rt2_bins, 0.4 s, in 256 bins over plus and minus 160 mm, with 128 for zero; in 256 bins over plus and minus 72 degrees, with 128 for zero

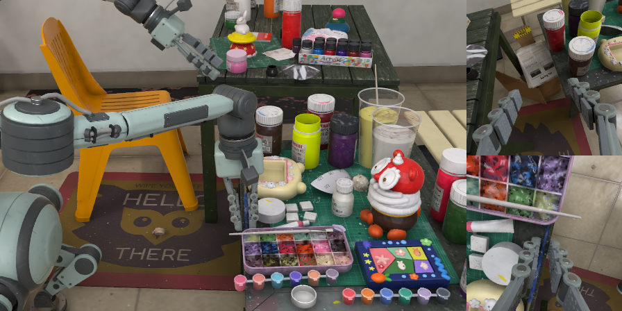R 683 -68 18, 7 0 -100, -100 1 -7, 14. L 621 329 178, 75 -7 -65, -9 -100 0, 69. Camera 658 -894 631, 0 87 -50, 100 -1 -1

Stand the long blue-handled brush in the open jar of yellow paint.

0 128 128 129 128 128 128 254 128 128 128 128 128 128 102
